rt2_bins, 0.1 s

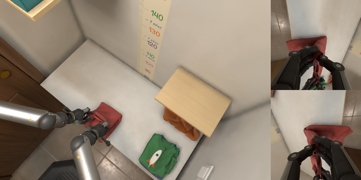R 648 -63 129, 46 7 -89, -89 2 -46, 1, tips 0 -7 143, 23 3 144, 0 12 147, -23 4 145. L 641 70 129, 47 -8 -88, 88 0 47, 1, tips 0 7 142, 23 -4 144, 0 -12 147, -23 -6 144. Base. Camera 628 -296 1176, 28 21 -94, 62 -79 1

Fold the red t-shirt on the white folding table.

0 127 128 129 128 128 128 255 128 128 128 128 128 128 128 128 128 128 128 128 127 128 129 128 128 128 255 128 128 128 128 128 128 128 128 128 128 128 128 128 128 128
